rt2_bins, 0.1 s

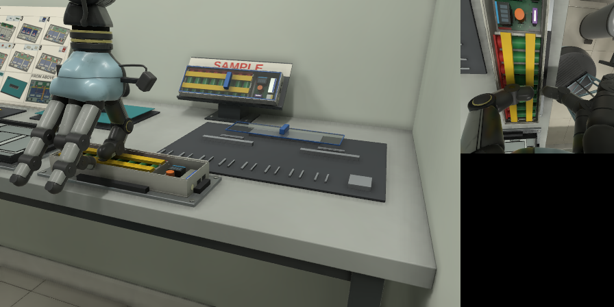R 433 104 33, -5 -5 -100, -69 -72 7, 14, tips 0 -18 153, 30 122 159, 0 19 160, -30 122 160. Base. Camera 397 -522 269, 37 86 -34, 92 -39 2

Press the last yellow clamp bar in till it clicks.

0 128 128 128 128 128 128 220 128 130 127 128 127 129 128 128 128 128 128 128 128 128 128
